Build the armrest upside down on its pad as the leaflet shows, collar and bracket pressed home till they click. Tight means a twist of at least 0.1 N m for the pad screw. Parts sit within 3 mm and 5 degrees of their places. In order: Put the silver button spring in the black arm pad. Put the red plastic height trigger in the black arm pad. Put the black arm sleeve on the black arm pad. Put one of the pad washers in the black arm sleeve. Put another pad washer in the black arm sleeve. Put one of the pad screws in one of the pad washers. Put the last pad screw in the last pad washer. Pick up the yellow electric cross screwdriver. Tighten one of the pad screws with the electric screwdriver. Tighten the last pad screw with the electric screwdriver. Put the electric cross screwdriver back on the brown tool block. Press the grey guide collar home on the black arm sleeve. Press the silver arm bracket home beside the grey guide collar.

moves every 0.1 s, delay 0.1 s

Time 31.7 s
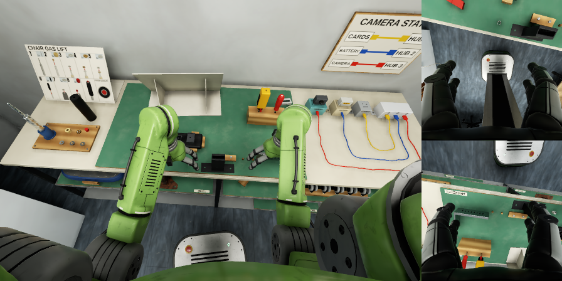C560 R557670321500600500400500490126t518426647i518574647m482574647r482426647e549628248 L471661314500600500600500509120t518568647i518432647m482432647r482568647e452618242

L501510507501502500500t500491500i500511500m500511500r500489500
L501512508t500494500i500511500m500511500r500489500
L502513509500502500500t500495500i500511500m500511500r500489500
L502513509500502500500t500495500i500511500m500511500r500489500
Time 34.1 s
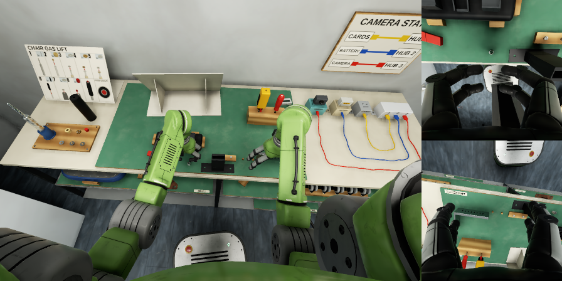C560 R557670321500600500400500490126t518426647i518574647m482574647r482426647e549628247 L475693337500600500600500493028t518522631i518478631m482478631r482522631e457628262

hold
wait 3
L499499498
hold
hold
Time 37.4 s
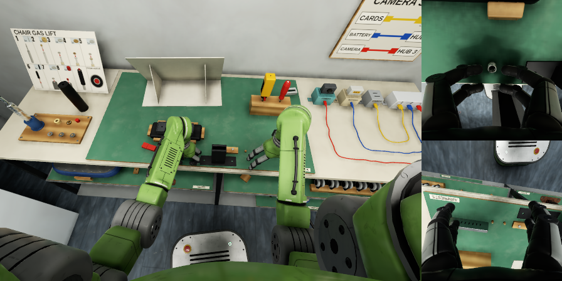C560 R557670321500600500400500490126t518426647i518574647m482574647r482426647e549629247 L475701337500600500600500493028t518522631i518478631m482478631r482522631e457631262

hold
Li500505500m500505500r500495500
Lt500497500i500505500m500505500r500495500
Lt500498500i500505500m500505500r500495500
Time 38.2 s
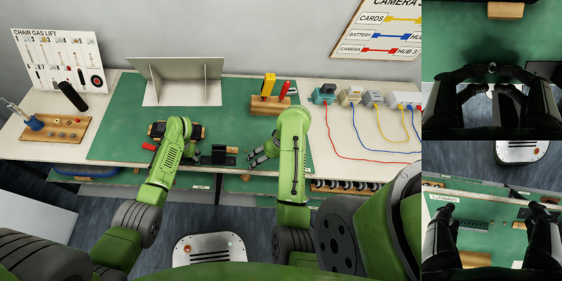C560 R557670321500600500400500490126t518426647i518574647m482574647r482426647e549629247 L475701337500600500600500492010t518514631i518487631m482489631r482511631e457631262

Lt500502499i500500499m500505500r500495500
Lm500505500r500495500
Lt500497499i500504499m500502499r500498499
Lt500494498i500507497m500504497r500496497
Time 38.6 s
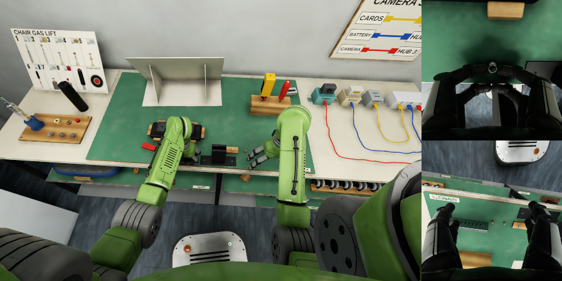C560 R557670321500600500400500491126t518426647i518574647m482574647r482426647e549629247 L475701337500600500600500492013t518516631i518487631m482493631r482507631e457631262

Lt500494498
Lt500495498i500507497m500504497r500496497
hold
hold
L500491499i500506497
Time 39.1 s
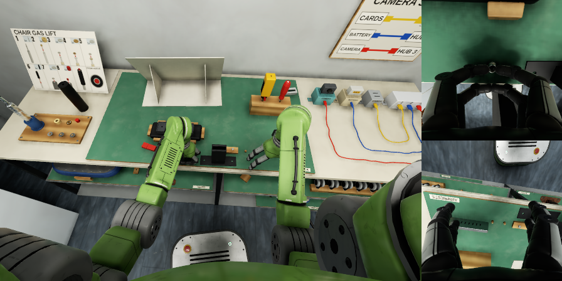C560 R557670321500600500400500490126t518426647i518574647m482574647r482426647e549629247 L475701337500600500600500492009t518513631i518488631m482494630r482506630e457631262

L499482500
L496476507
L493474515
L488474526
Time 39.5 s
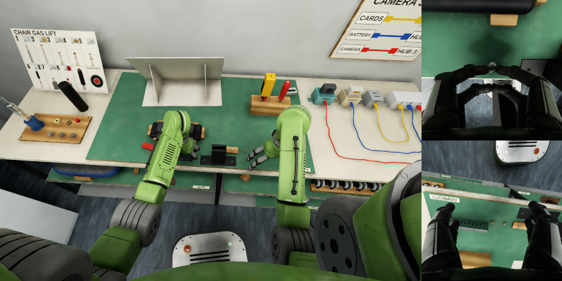C560 R557670321500600500400500490126t518426647i518574647m482574647r482426647e549629247 L473692340500600500600500492009t518513631i518488631m482494630r482506630e457628265

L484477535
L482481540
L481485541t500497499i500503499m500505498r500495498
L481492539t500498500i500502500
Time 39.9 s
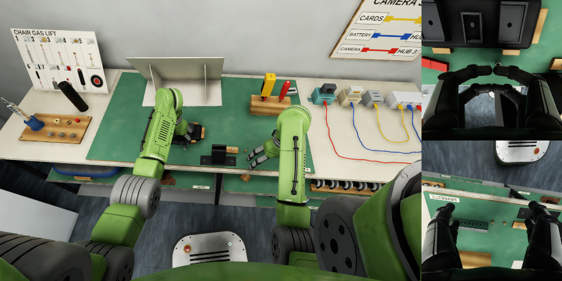C560 R557670321500600500400500491126t518426647i518574647m482574647r482426647e549629247 L466684357500600499600500492000t518509629i518494628m482494630r482506630e456620281

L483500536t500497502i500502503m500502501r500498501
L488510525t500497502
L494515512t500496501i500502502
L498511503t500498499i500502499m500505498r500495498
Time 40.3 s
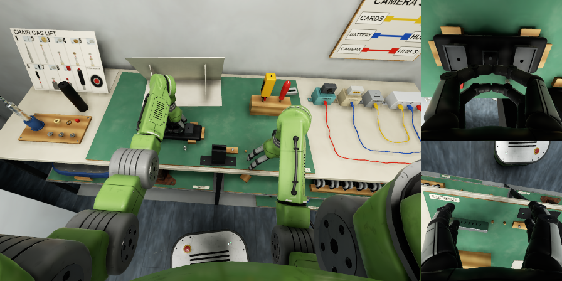C560 R557670321500600500400500490126t518426647i518574647m482574647r482426647e549629246 L461686368500600499600500492000t518507631i518494631m482493632r482507632e455615291

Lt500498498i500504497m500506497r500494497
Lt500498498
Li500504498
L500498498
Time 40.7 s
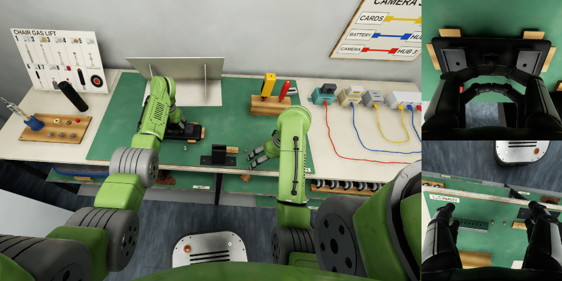C560 R557670321500600500400500491126t518426647i518574647m482574647r482426647e549629247 L461688369500600500600500492000t518507631i518494630m482494631r482506631e455616292

L504491492t500502499i500499499m500500498r500500498
L509484484t500509500i500491500m500491499r500509499
L514486474t500514500i500484500m500484499r500516499
L518492467t500513501i500485501m500485500r500515500
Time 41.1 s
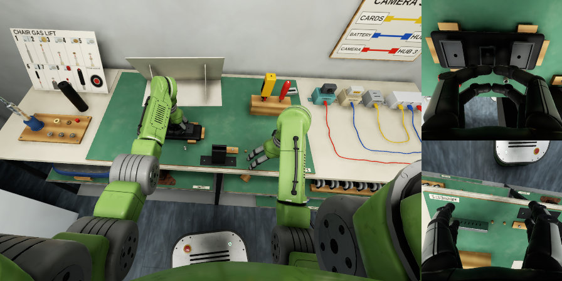C560 R557670321500600500400500490126t518426647i518574647m482574647r482426647e549629246 L464683362500600501600500492010t518514631i518488630m482488630r482512630e456618285

L519506465t500508500
L517519468
L513524476m500499500r500501500
L509522484
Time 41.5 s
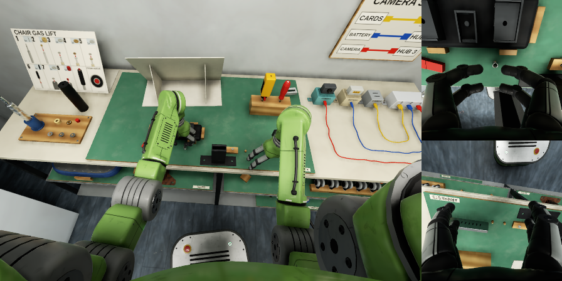C560 R557670321500600500400500491126t518426647i518574647m482574647r482426647e549629247 L471688351500600500600500493028t518522631i518478631m482478631r482522631e457623276

L505513492
hold
hold
L499499498
hold
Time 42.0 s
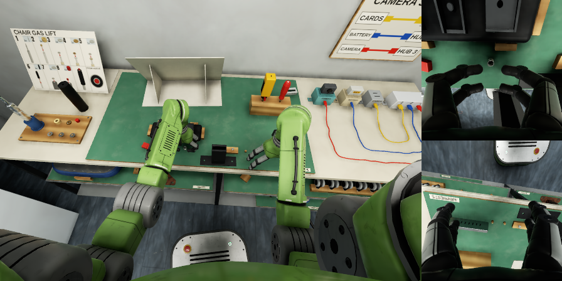C560 R557670321500600500400500490126t518426647i518574647m482574647r482426647e549629247 L473693348500600500600500492028t518522631i518478631m482478631r482522631e458626272

hold
hold
L498510498
L497520496
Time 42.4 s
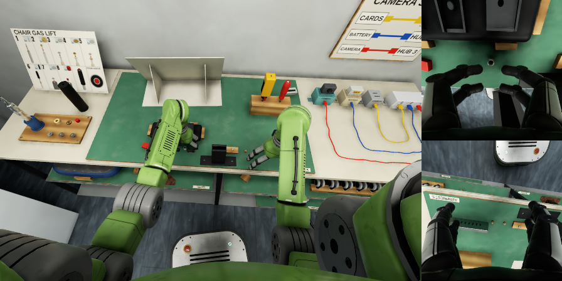C560 R557670321500600500400500491126t518426647i518574647m482574647r482426647e549629247 L472694347500600500600500492028t518522631i518478631m482478631r482522631e457626272

L498519496
L499514498
L500507499
L500502499
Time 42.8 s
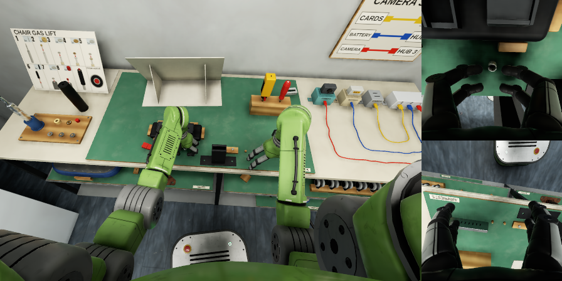C560 R557670321500600500400500491126t518426647i518574647m482574647r482426647e549629247 L472701347500600500600500493028t518522631i518478631m482478631r482522631e457628272

hold
hold
Lt500496500i500503500m500503500r500497500
Lt500494500i500505500m500505500r500495500
Li500505500m500505500r500495500
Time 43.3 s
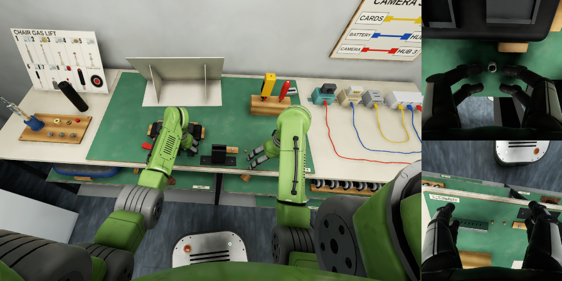C560 R557670321500600500400500490126t518426647i518574647m482574647r482426647e549629247 L472701347500600500600500492025t518521631i518479631m482479631r482521631e457628271

Li500505500m500505500r500495500
Lt500498500i500506500m500505500r500495500
Lt500498500m500505500r500495500
Lt500497500i500506500m500505500r500495500
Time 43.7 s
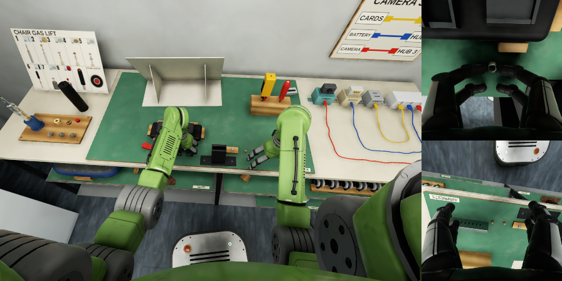C560 R557670321500600500400500491126t518426647i518574647m482574647r482426647e549629247 L472701347500600500600500492015t518516631i518485631m482485631r482515631e457628271

Lt500496500i500506500m500505500r500495500
Lt500501500i500501500m500505500r500495500
Li500500499m500505500r500495500
Lm500505500r500495500
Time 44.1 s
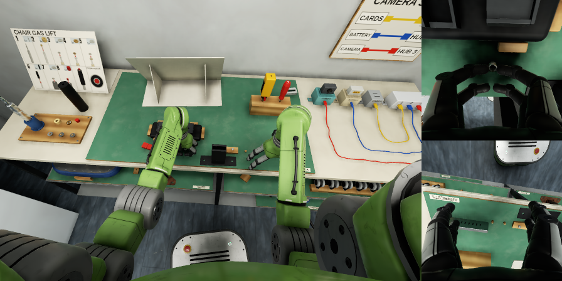C560 R557670321500600500400500491126t518426647i518574647m482574647r482426647e549629247 L472701347500600500600500492012t518516631i518487632m482491631r482509631e457628271

Lt500498499i500503498m500501499r500499499
Lt500496498i500506497m500503497r500497497
Lt500495498i500507497m500504497r500496497
Lt500495498i500507497
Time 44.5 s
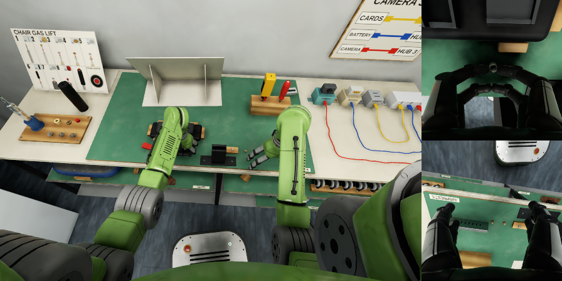C560 R557670321500600500400500490126t518426647i518574647m482574647r482426647e549629247 L472701347500600500600500492010t518515630i518489630m482493629r482507629e457628271

hold
hold
L500491499
L499481500
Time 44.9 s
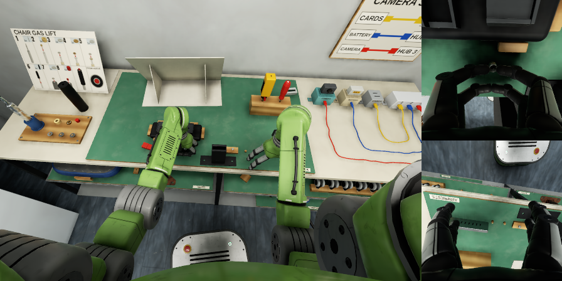C560 R557670321500600500400500491126t518426647i518574647m482574647r482426647e549629247 L472701346500600500600500492009t518514631i518489631m482494629r482506629e457628271

L497473504
L494469510
L490467520
L485470528
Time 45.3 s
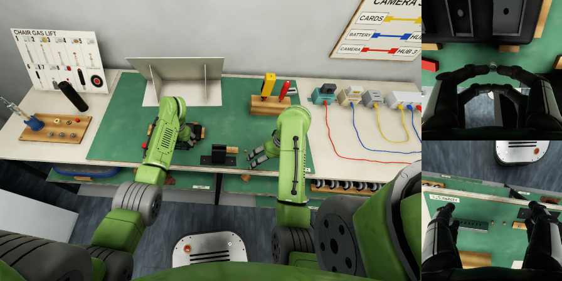C560 R557670321500600500400500491126t518426647i518574647m482574647r482426647e549629247 L469687352500600500600500492009t518514631i518489631m482494629r482506629e457623276

L482483535
L482500536
L485511529
L489515519
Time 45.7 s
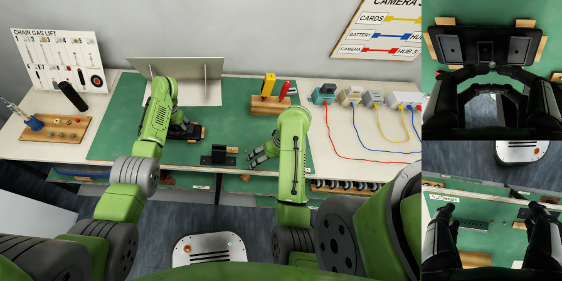C560 R557670321500600500400500491126t518426647i518574647m482574647r482426647e549629247 L462685366500600499600500492009t518514631i518489631m482494629r482506629e455616290

L494510508
L499503501
hold
L500500498
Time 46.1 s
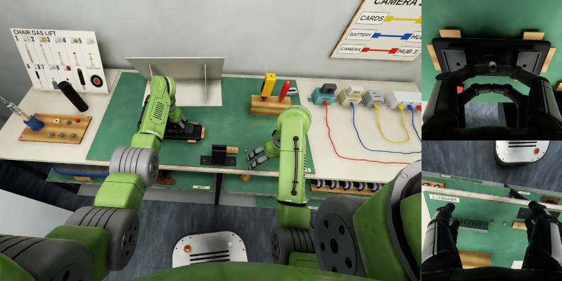C560 R557670321500600500400500490126t518426647i518574647m482574647r482426647e549629247 L461688369500600500600500492009t518514631i518489631m482494629r482506629e455615293

L500500499501500500500
hold
hold
hold
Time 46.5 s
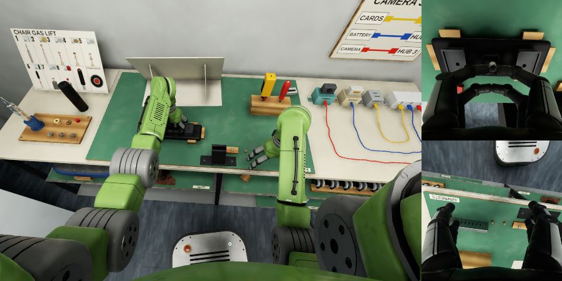C560 R557670321500600500400500491126t518426647i518574647m482574647r482426647e549629247 L461688369500600500600500492009t518514631i518489631m482494629r482506629e455616292

hold
L499506499
L498512499
L498511499
L499506500
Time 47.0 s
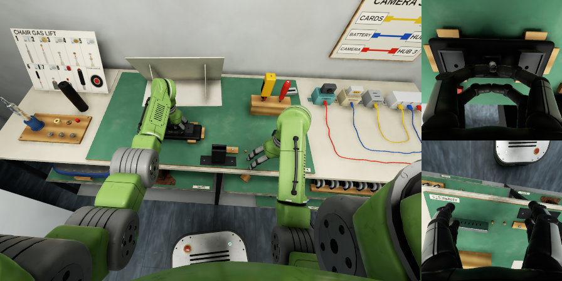C560 R557670321500600500400500491126t518426647i518574647m482574647r482426647e549629247 L460692369500600500600500492009t518514631i518489631m482494629r482506629e455617293

L500504499
L500504499
hold
L500500499
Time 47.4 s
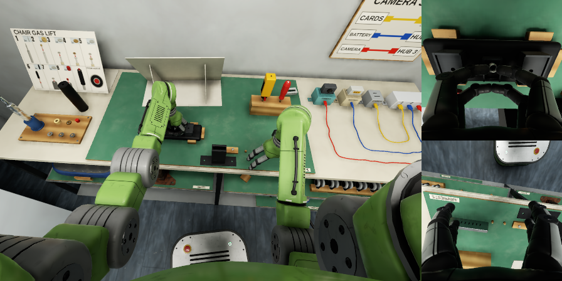C560 R557670321500600500400500490126t518426647i518574647m482574647r482426647e549629247 L460694369500600500600500492009t518514631i518489631m482494629r482506629e455617293

hold
hold
hold
Lt500498499i500503498m500502499r500498499
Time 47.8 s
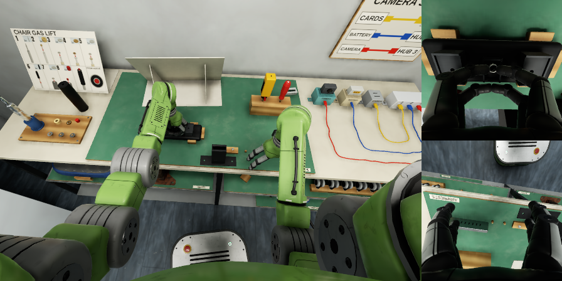C560 R557670321500600500400500491126t518426647i518574647m482574647r482426647e549629247 L460694369500600500600500493009t518514631i518489631m482494629r482506629e455617293

Lt500501500i500501500m500501500r500499500
Li500499500m500499500r500501500
Lt500502500i500498500m500498500r500502500
Lt500503500i500497500m500497500r500503500
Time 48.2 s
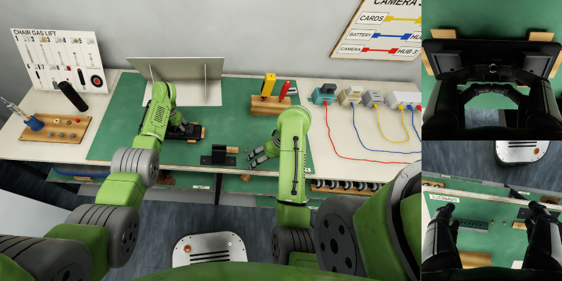C560 R557670321500600500400500490126t518426647i518574647m482574647r482426647e549629247 L460694369500600500600500492010t518515631i518489631m482493630r482507630e455617293

Lt500503500i500496500m500497500r500503500
L499499499t500506500i500493500m500490500r500511500
Lt500503500m500490501
Lt500501500r500508501
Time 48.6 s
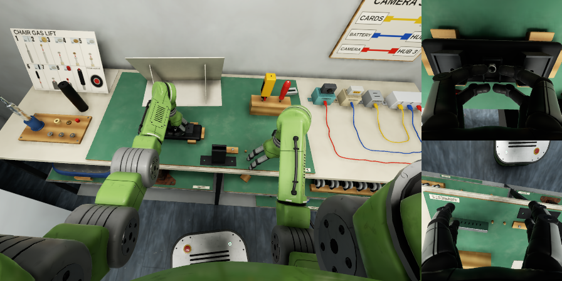C560 R557670321500600500400500490126t518426647i518574647m482574647r482426647e549629247 L460694369500600500600500492020t518520631i518484631m482487630r482513630e455617293

Lr500504501
Li500497500
Lm500499500
hold
Li500498501
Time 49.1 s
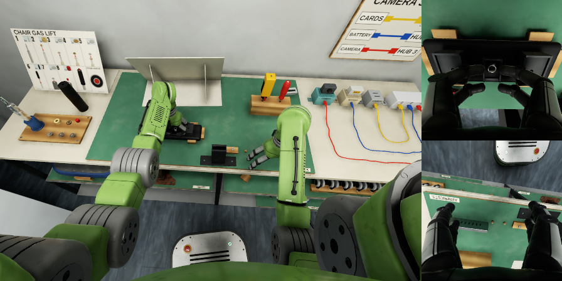C560 R557670321500600500400500490126t518426647i518574647m482574647r482426647e549629247 L460694369500600501600500492022t518519630i518481630m482481631r482519631e455617293

hold
Li500498501
hold
Li500498501
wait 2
L500492499t500501501
L500483499
L500480500
L500483499i500501500
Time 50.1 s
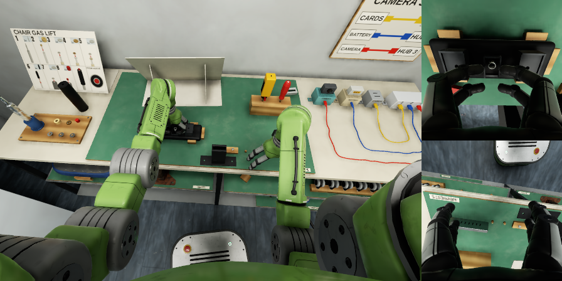C560 R557670321500600500400500491126t518426647i518574647m482574647r482426647e549629247 L460688369500600501600500492024t518520631i518479631m482481631r482519631e455616292

L499490498
L500496499
Lt500499499
hold
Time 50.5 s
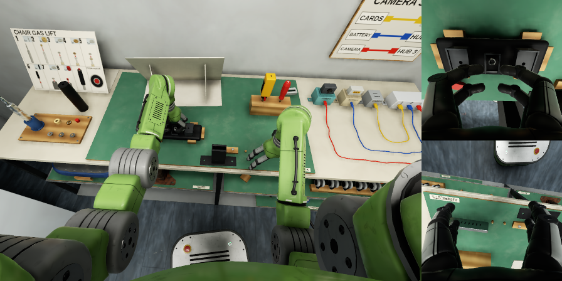C560 R557670321500600500400500491126t518426647i518574647m482574647r482426647e549629247 L460686369500600500600500493023t518520631i518480631m482481631r482519631e455615292

Lt500500499
Lt500506506i500494506m500494506r500507506
Lt500523515i500477515m500477515r500523515
Lt500539517i500458517m500458517r500542517
Lt500545510i500453510m500453510r500547510
